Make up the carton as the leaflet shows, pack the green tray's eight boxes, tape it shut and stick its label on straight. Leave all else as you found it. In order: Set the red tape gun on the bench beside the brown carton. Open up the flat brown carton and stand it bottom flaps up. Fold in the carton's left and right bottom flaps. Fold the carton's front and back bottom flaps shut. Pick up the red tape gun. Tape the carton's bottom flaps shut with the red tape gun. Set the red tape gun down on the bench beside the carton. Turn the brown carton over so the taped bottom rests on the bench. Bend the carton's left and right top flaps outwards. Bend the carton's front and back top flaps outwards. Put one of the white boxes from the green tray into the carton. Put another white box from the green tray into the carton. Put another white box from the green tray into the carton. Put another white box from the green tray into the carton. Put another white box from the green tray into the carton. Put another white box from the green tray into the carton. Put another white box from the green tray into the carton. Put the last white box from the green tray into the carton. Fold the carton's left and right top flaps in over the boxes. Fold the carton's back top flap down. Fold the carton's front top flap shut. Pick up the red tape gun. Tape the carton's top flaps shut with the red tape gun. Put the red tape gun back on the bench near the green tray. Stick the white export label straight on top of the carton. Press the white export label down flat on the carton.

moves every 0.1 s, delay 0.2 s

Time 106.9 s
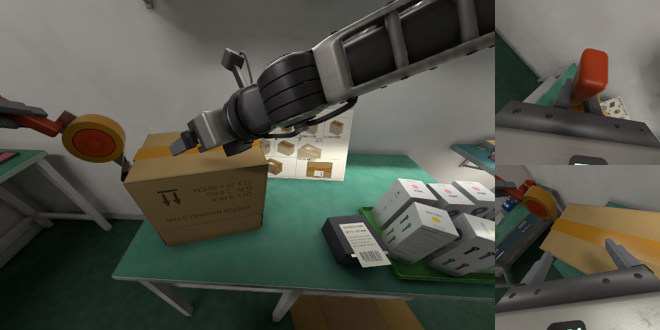C540 R473543324434558548567517572100e574481284 L385537337504555584571440536022e368539228 E500540

R509492505487512504500e501491491 L489511514501487491500
R510493505487512504500 L491510514501488490500
R511494505486511503500 L494510513501490489500
R512495505485510503500 L496509513501490488500
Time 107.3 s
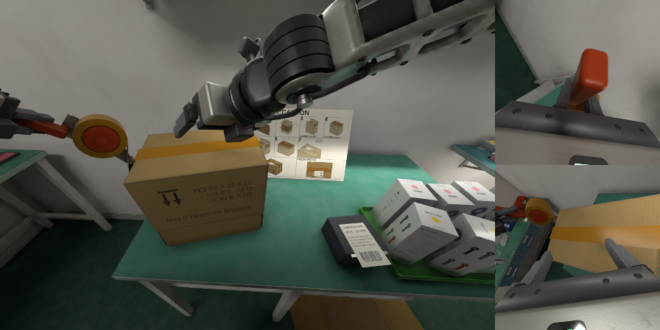C540 R477539326439563548577535553100e574478280 L379543343494555583555432549022e367536230 E500540

R513497504484509503500 L498508513500490487500
R514498504483509502500 L500508514500491486500
R514498505484509502500 L502508514500492485500
R514499505484508502500 L504508513500493485500
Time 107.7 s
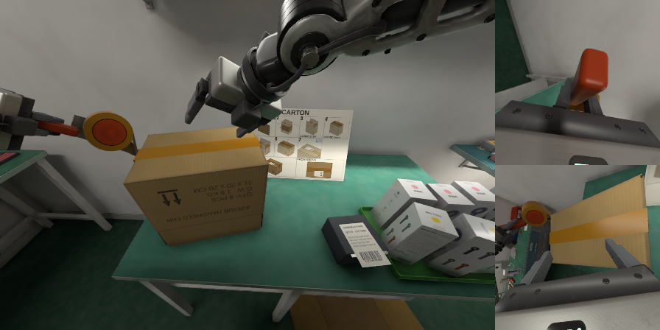C540 R482537328443571542582548530100e579480280 L377547350490556582534424556022e367532235 E500540

R515500504483506502500 L505508512500493484500
R516501504482506503500 L507509512499493484500
R516502505483506502500 L508509513499494483500
R516503505483505502500 L509509513498494483500
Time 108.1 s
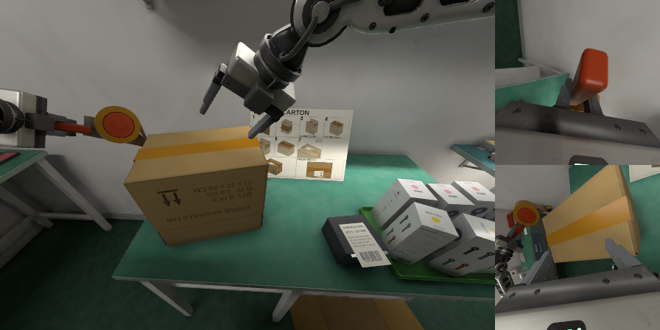C540 R489536330444578528582556507100e584486283 L379552356494559580509420560022e367528241 E500540

R515503505482505502500 L509509512497494482500
R516504505482505502500 L511510512497494482500
R516504505483504503500 L511511512497495483500
R516505505483504503500 L512512511496495483500
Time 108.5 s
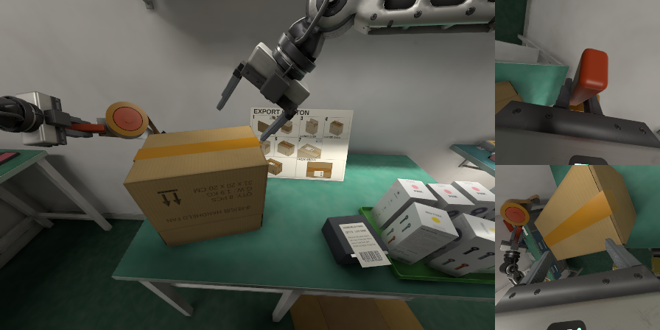C540 R496538333443582511580558484100e587492286 L383556362503564577483425563022e369524247 E500540

R516506505482504503500 L513512511495495483500
R515506505482504503500 L513513511495495484500
R514506505484504503500 L513513509495495485500
R508504503490502502500 L508507505497497490500
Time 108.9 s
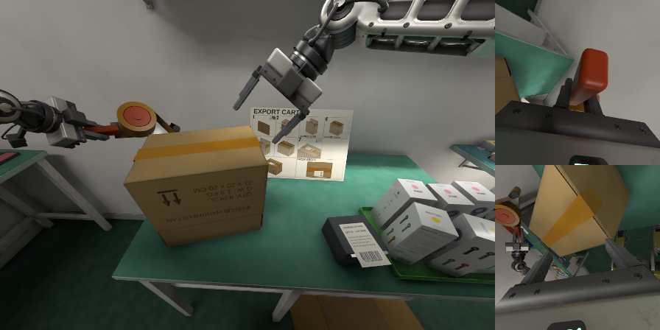C540 R503540335439579493575555464100e589499289 L388562367513568572460437567022e371521255 E500540

hold
L500498499
hold
hold
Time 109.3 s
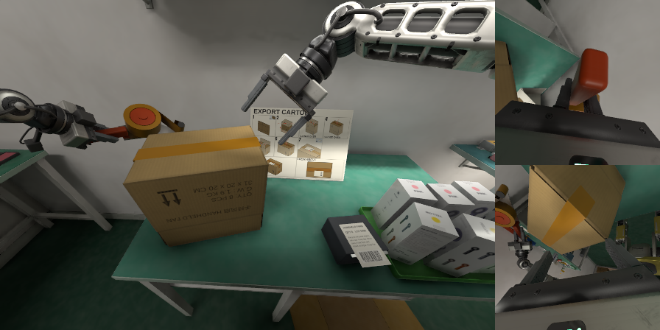C540 R506541336437576484573552455100e589503291 L391566369518570569451446568022e373521260 E500540

R501500500
L500498499502500499500
R501500500 L501497498
hold
hold
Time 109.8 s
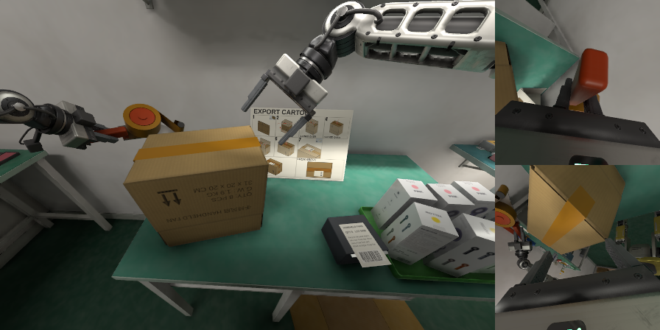C540 R506541336437576485573552456100e589503291 L391566369518570569451445568022e372521259 E500540

hold
R506503502492502502500 L506507504498499493500
R512507505485503504500 L513514509495497487500
R514509507483504505500 L515518511493495486500
R513509506483504506500 L515518510493495487500
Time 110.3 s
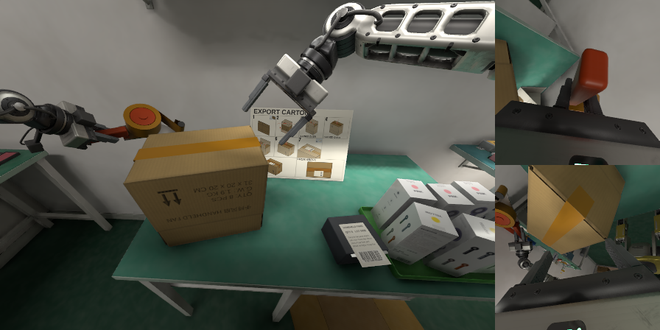C540 R507542337436575482572550452100e589504292 L392567369521570568449448569022e373521261 E500540

R512509505483504506500 L515519508494496487500
R511511506483504506500 L516519508494497488500
R509512507483505506500 L515521508494497490500
R508513507483506507500 L515522508494497490500
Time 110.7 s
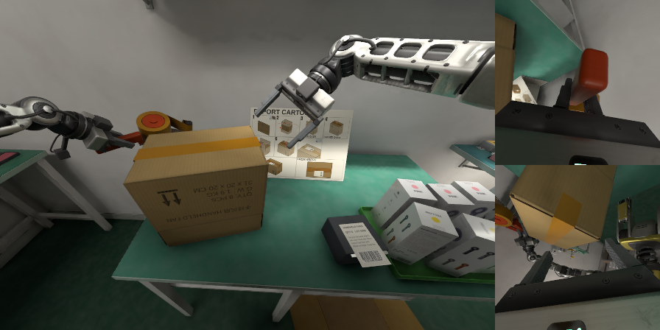C540 R513546339428562468564542436100e589512295 L399576374530573561435468569022e377523269 E500540

R506515506484506507500 L515523507494497491500
R505516506485506508500 L516524507495498492500
R504517506485507508500 L516525507496498493500
R502519506486508508500 L515527506497498494500
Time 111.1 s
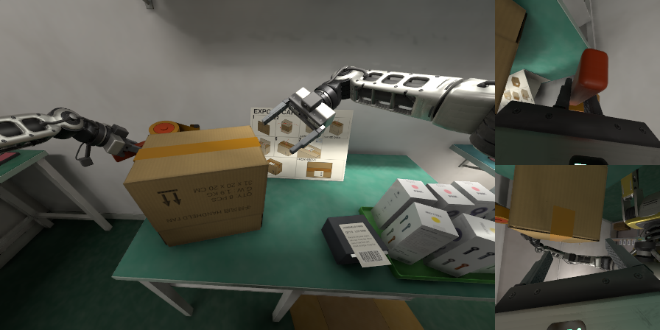C540 R517552342419544461555529422100e588522297 L406586377538575554429486569022e382527277 E500540

R499522505486508508500 L516528505498499495500
R497524505486509509500e499522499 L516529505498499496500
R495527505488510509500e500524498 L516530505499500497500
R494530504489511509500 L516532505
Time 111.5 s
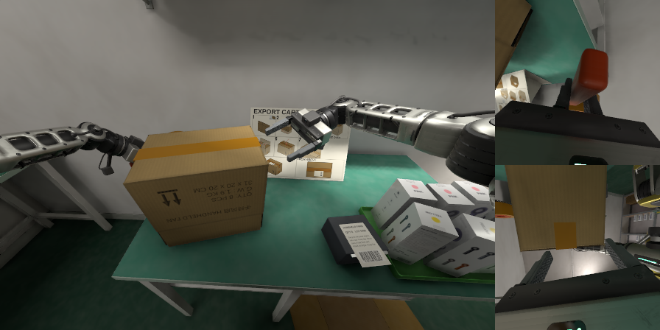C540 R517561345411524463542517411100e587533298 L413599380543575550426497568022e388534284 E500540

R491533503489512509500 L516533504
R489532502490512508500 L515532503
R493521501494508504500 L508526502
L502519500
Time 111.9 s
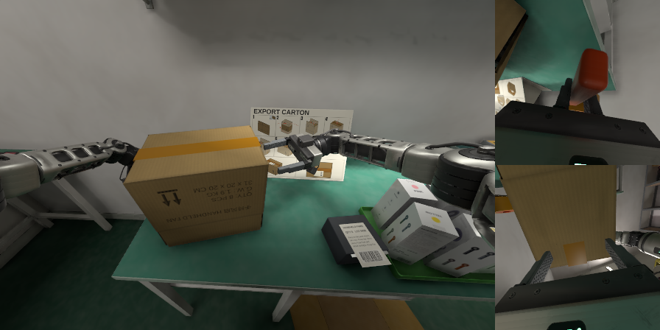C540 R514574347403505476525504403100e587545296 L420614382545575548426500568022e395543289 E500540

R500500499500500500500 L500516500
L500515500
L500508500
L500502500500499500532
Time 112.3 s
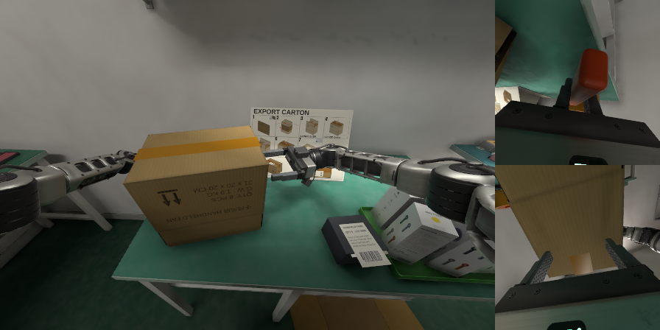C540 R513579347402500482518500402100e588550295 L422624383545575548426500568022e400551291 E500540

hold
hold
hold
hold
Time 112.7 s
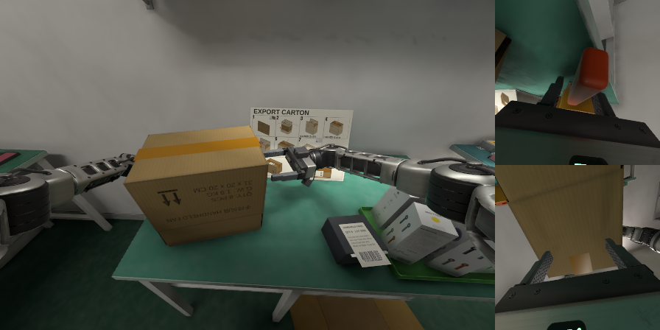C540 R512579347402500482518500402100e588550295 L422627383544576549426500567054e402552292 E500540

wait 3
R499499500
L500501500
hold
hold
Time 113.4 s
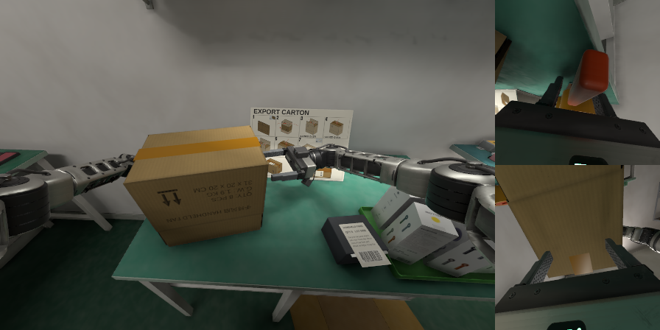C540 R512579347402500482518500402100e587550295 L422627383544575549426500567054e402552292 E500540

hold
L500486500
L500473501
R500500500 L499468500
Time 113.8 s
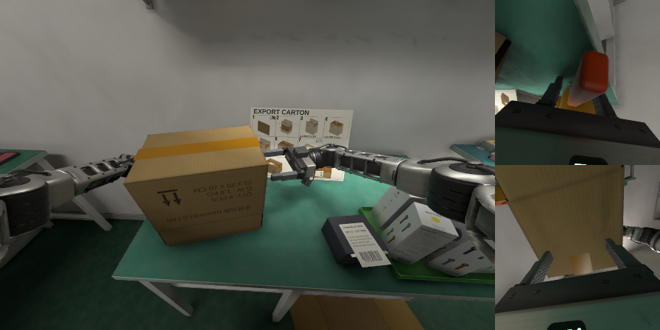C540 R512579347402500482518500402100e588549295 L423627383544575548426500567054e402553292 E500540

L499469500501501500460
L495468501505507500460
L492468500509512501468
L491469497512514501500
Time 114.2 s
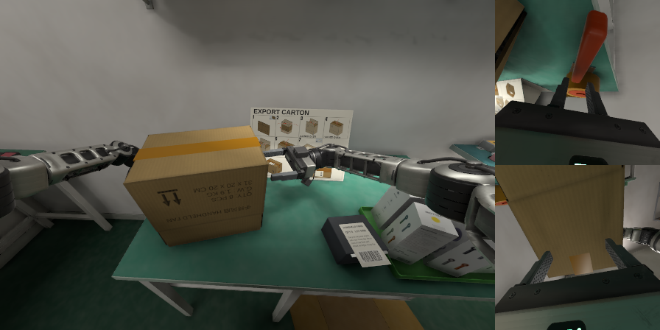C540 R512579347402500482518500402100e587550295 L422612383545575549427499569017e396543290 E500540

L492471494512515501500
L493475491512515501500
L495477488513514501500
L496478484513514502500
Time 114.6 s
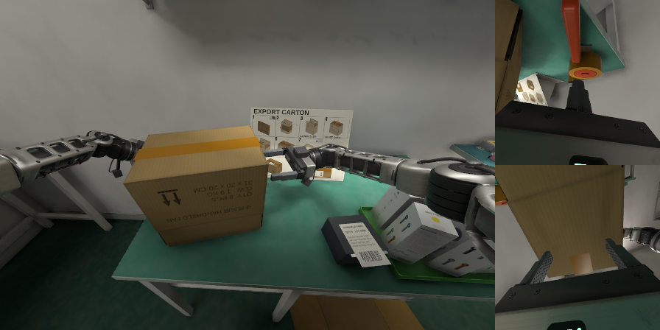C540 R512579347402500482518500402100e587550295 L418599381555567551444484581000e390541285 E500540

L497479481512514502500
L499482479512514502500
L499484477513514503500
L500484475513514503500
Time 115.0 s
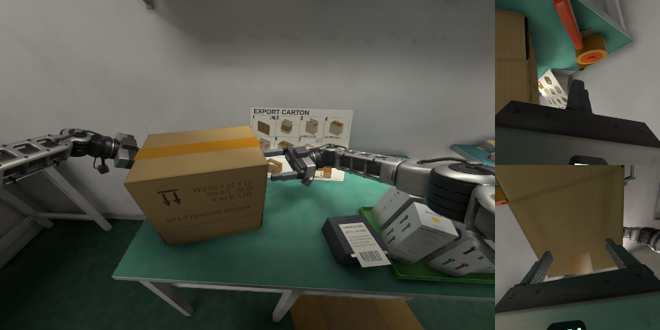C540 R512579347402500482518500402100e587550295 L416589374564558550463467587000e382540277 E500540

L501484474513513503500
L502486474513513503500
L502487473513513503500
L502488472513513503500
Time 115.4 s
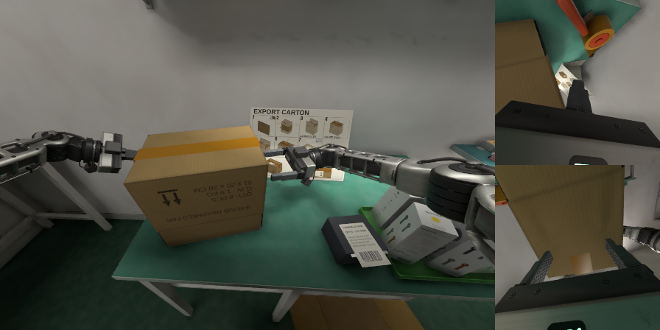C540 R512579347402500482518500402100e587550295 L416582363571552548483447583000e376539267 E500540

L502488473513513503500
L503490474513514504500
L504491475513514504500
L504492476513513503500
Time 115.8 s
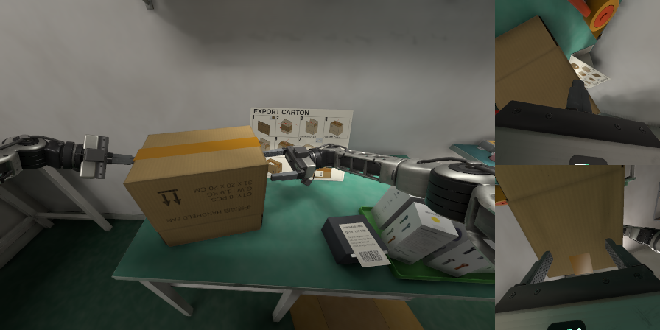C540 R512579347402500482518500402100e587550295 L417577350578546542502431572000e371537257 E500540

L504494478513513503500
L504497481513513504500
L504498483513513504500
L504500485513513503500
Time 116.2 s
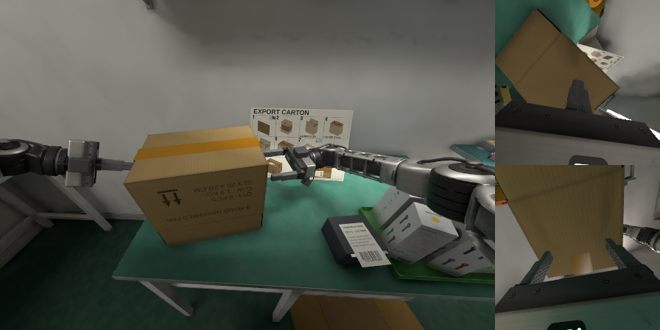C540 R512579347402500482518500402100e587550295 L419574340583543535519418555000e369536251 E500540

L505503487513514503500
L505506490513514503500
L504508492513513503500
L504510494512512503500
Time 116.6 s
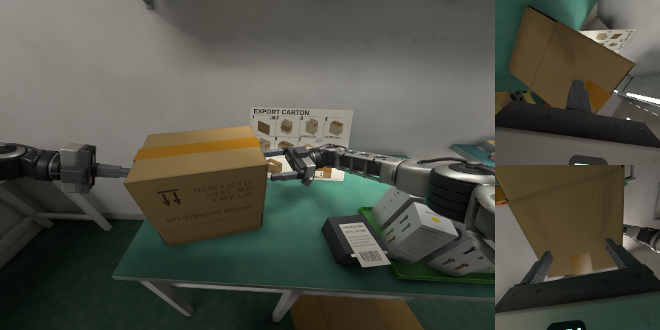C540 R512579347402500482518500402100e587550295 L421575334587541526532411532000e369536249 E500540

L504511495510511502500e502501508
L502508497506507502500
L501503499504504501500
hold
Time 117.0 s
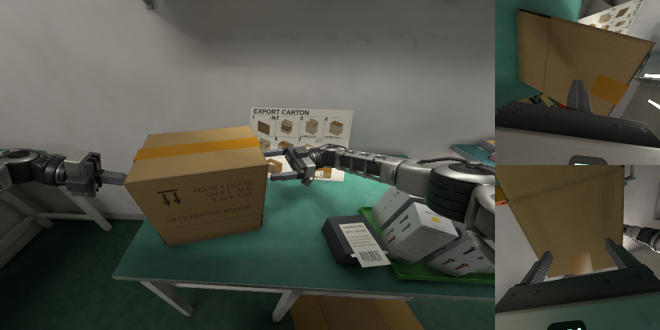C540 R512579347402500482518500402100e587550295 L422579331590541517539409510000e370537252 E500540

L500501500
hold
hold
hold
R494517500 L506517503
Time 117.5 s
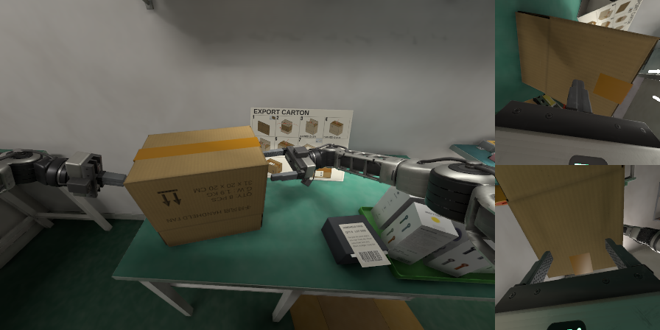C540 R512579347402500482518500402100e587550295 L423580331590541516540409507000e370537253 E500540

R489533499 L512532505
R487532498500499500500 L513531505
R488520498 L512520503
R489509498 L511509502
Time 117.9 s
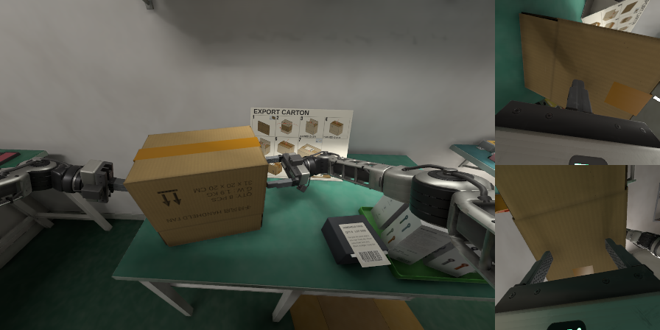C540 R509588347402500482518500402100e583554295 L426588332590540516540409507000e371540255 E500540

R490503498 L510503502
R494500499 L506500501
L505500500500501500500
hold
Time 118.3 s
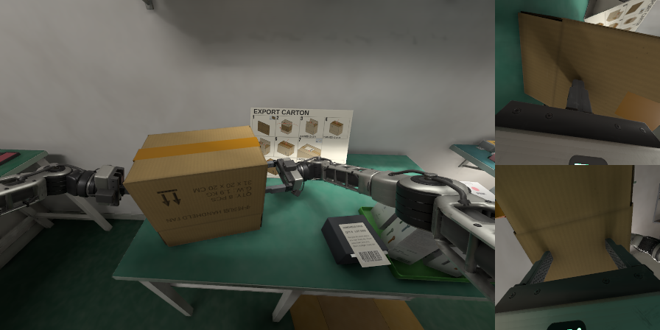C540 R506592347402500482518500402100e578558296 L429592333590541517540409507000e372542258 E500540

hold
R494493498 L506490500500501500500
R495485497500501500500 L508480500500502500500
R498480492500502501500 L513471499500506499500
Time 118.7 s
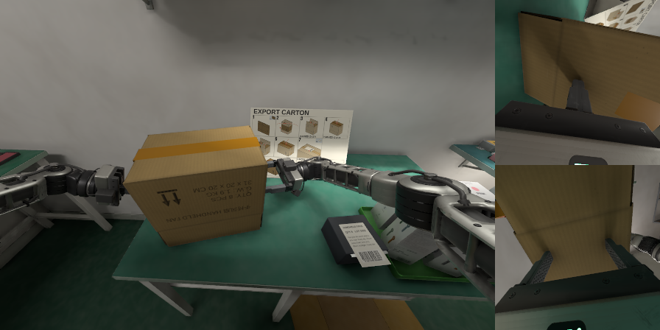C540 R506592347402500482518500402100e578558296 L429592333590541516541409507000e372542258 E500540

R501480488500504501500 L517470497500508499500
R503479485500505500500e533484488 L515480498500506499500
R502480484501505500500e530484487
R499487489504503501500
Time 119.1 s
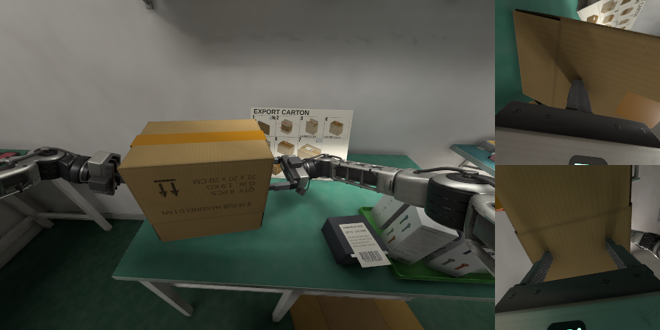C540 R508584343401500486514500401100e588553293 L432581333590542511541409505000e372540258 E500540

R496495495508501501500
R495498498510500501500
R494499498511500501500
R494498498515500502500
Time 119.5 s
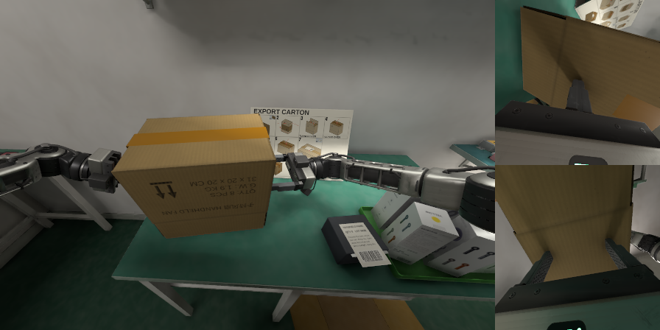C540 R510580340401500490510508401100e597549289 L433580333590542510541409504000e372540258 E500540

R494498498519500503500
R494499499521499502500
R494499498521499502500
R494499497523499503500
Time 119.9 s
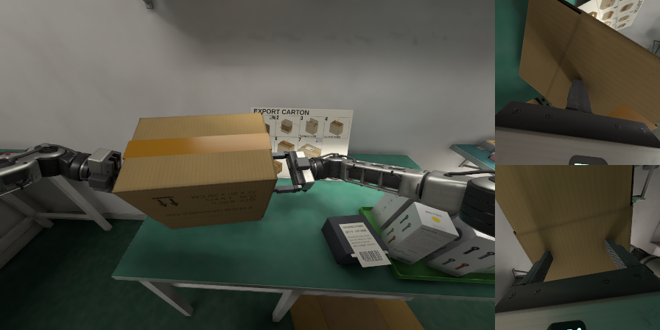C540 R510580340400500491509532406100e597551288 L432580333590542510541409504000e372539258 E500540

R494498497525499503500
R494498498526499503500
R494499497527499502500
R494499497527499502500
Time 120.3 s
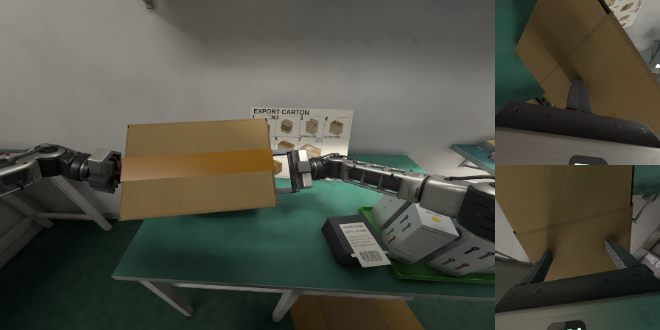C540 R510580340400500491507563423100e597553287 L432580333590542509541409504000e372540258 E500540

R494499497527499503500e498503500
R494500497527498502500
R494500497527498502500
R494500497527498502500
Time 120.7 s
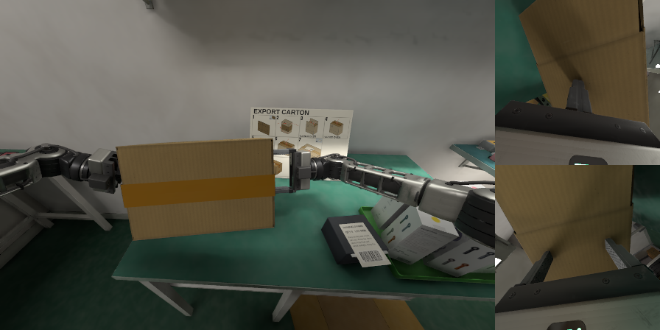C540 R510580340400500492504589454100e598555285 L433580333590542509541409504000e372540258 E500540

R494500497527499501500
R494500497527499501500
R494500497527499501500
R494501497527499501500
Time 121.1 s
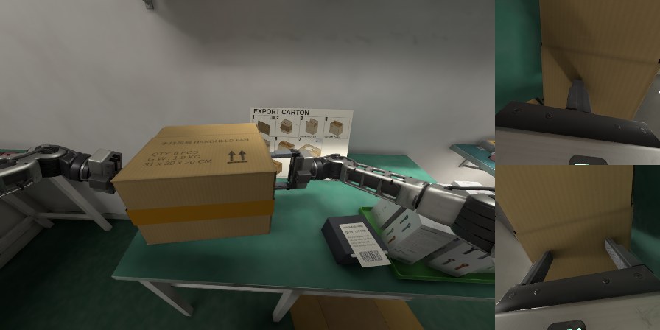C540 R510580340400500492500600493100e597558284 L432580333590542509542409504000e372540258 E500540

R494501497525499501500
R494501498515499499500
R494500498506499498500
hold
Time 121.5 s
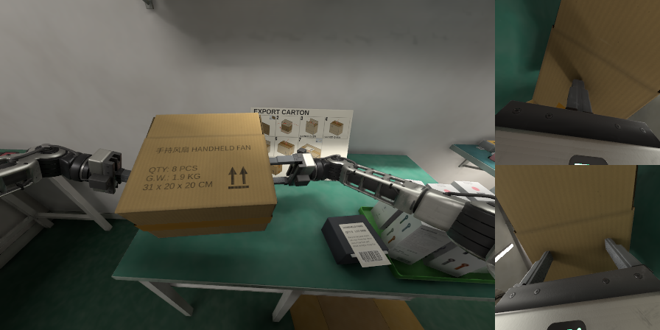C540 R510580340400499492497595530100e597561283 L432580333590542509542409504000e372540258 E500540

hold
R495501498511499499500
R495501498522500501500
R494501498527500501500
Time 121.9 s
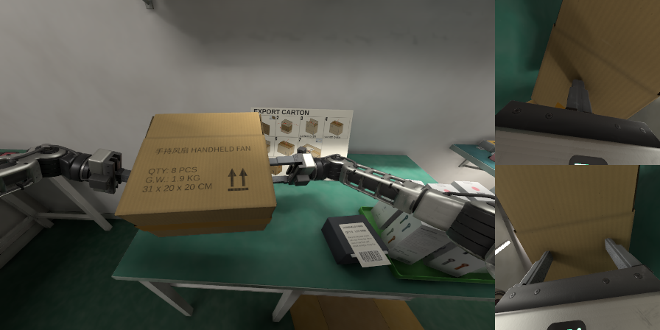C540 R510580340400499491496594534100e597561283 L433580333590542509542409504000e372540258 E500540

R494500498528500501500e499501500
R494500498527500501500
R494500499527500501500
R494500499526500501500
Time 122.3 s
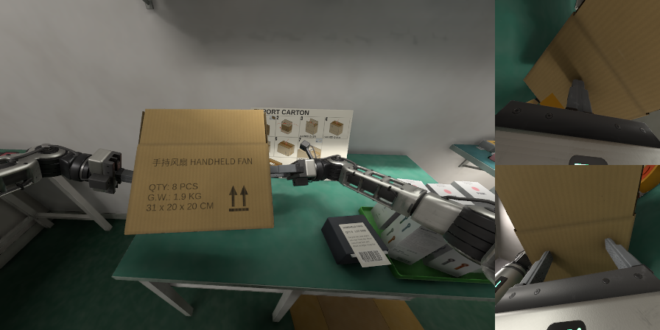C540 R510580340400499491493573568100e596563282 L432580333590542509542409504000e372540258 E500540

R494500498526500501500
R494500498526501501500
R494499499525501502500
R494499499521500501500 L507498499
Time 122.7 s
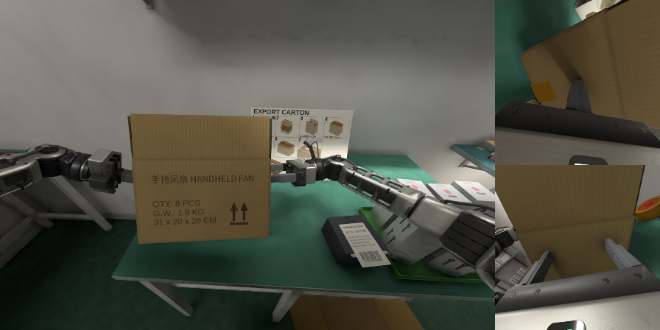C540 R510580340400500491492541591100e596565281 L432580333590542510542409504000e372540258 E500540

R494499499518500501500
R494499498516500501500
R494501497515501501500 L507500500
R497510492510502501500 L510511499500503499500
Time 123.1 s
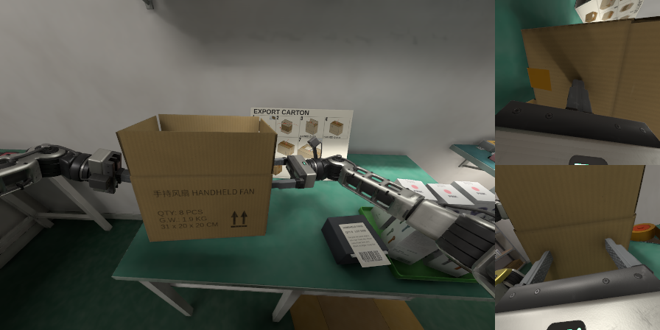C540 R510580340400500491491511599100e595567280 L433580333590542510541409504000e372540258 E500540

R501520487504504500500 L513522498500506499500
R503526485501505500500 L515527498499506499500
R502526485500505500500 L514526498499506499500
R499521490 L511521498
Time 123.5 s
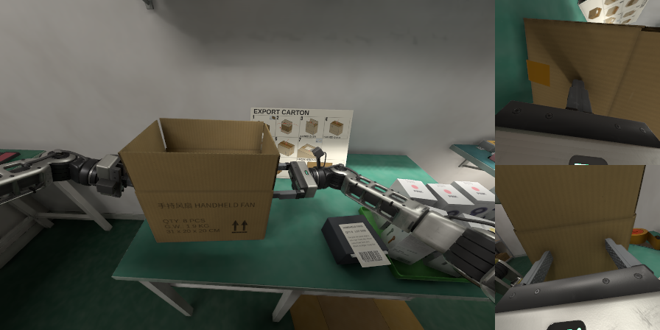C540 R512586336400500496496500600100e597570276 L434587333591542506542409502000e373542261 E500540

R497516495e498504498 L509515498
R495511498 L508508499
R496505499 L506502499
R502501499 L499498499
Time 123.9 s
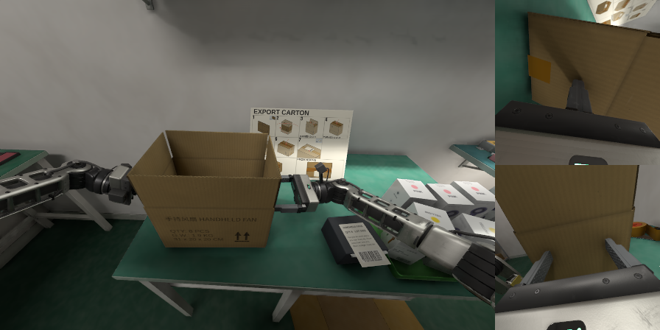C540 R514595333400500499499499600100e598574271 L436595332591542502542409501000e376546265 E500540

R510497500 L490494500
R518484501 L482483500
R519474500500501500500 L481473500
R514478500 L487478499
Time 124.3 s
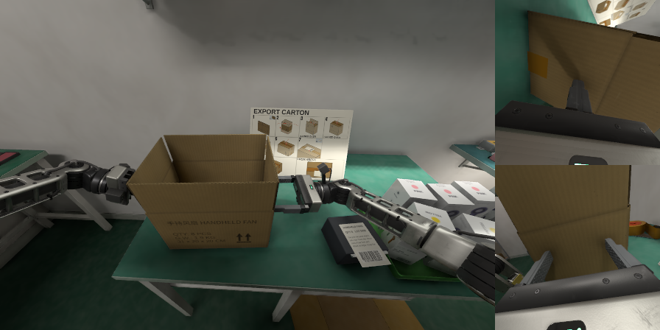C540 R517594333400500499499500600100e599573270 L433594332591541501541409501000e376546264 E500540

R508488501 L493488499
R503495501 L497495500
hold
hold
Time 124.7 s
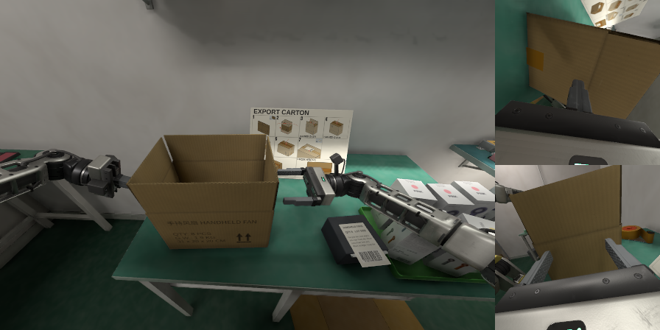C540 R522586333400500500500500600100e604569269 L428586332591541501541409501000e374543262 E500540

hold
R502488499501500498460 L499485502506505503500e500492504
R504474498502499495460 L498470503511510506500
R504469498502499493460 L497466501513512507500
R502469497501499493460 L497468501513512507500
